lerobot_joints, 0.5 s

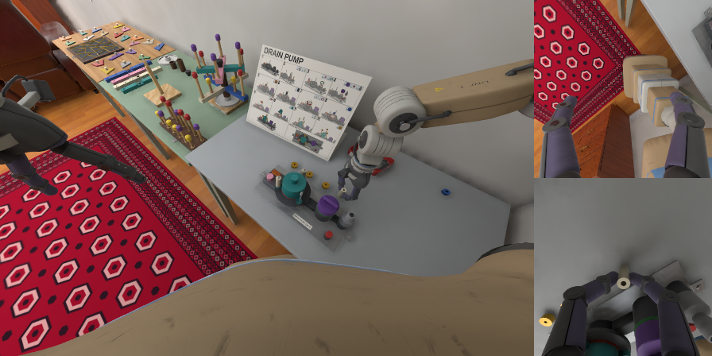R joints 98 42 -123 116 -64 -7 -21, 310 -322 37, 1 0 -100, -100 -4 -1, 10, tips 0 -13 146, 0 14 146. L joints 151 39 -122 130 -67 41 -94, 268 239 310, 0 0 -100, 0 -100 0, 126, tips 0 75 146, 0 -74 147. Torso joints 570. Base. Camera 68 -41 568, 53 -6 -84, -15 -99 -2
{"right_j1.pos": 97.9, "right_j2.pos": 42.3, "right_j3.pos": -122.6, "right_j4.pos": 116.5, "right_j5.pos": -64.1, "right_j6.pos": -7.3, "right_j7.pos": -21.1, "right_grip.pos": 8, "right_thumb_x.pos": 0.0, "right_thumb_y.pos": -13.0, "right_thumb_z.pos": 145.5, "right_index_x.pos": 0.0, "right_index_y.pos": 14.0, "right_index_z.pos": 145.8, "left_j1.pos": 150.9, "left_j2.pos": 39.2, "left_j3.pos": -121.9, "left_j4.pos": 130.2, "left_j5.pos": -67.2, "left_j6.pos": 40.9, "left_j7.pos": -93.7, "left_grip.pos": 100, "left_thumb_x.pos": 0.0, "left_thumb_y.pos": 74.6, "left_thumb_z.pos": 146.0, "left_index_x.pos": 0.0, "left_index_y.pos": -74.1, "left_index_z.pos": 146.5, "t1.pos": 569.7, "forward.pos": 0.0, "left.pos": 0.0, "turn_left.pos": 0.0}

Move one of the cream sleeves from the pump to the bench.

{"right_j1.pos": 100.7, "right_j2.pos": 42.8, "right_j3.pos": -121.5, "right_j4.pos": 118.5, "right_j5.pos": -66.1, "right_j6.pos": -4.9, "right_j7.pos": -20.6, "right_grip.pos": 24, "right_thumb_x.pos": 0.0, "right_thumb_y.pos": -24.5, "right_thumb_z.pos": 146.0, "right_index_x.pos": 0.0, "right_index_y.pos": 24.7, "right_index_z.pos": 146.3, "left_j1.pos": 150.9, "left_j2.pos": 39.3, "left_j3.pos": -122.0, "left_j4.pos": 130.3, "left_j5.pos": -67.3, "left_j6.pos": 40.9, "left_j7.pos": -93.7, "left_grip.pos": 100, "left_thumb_x.pos": 0.0, "left_thumb_y.pos": 74.6, "left_thumb_z.pos": 146.0, "left_index_x.pos": 0.0, "left_index_y.pos": -74.1, "left_index_z.pos": 146.5, "t1.pos": 569.8, "forward.pos": 0.0, "left.pos": 0.0, "turn_left.pos": 0.0}
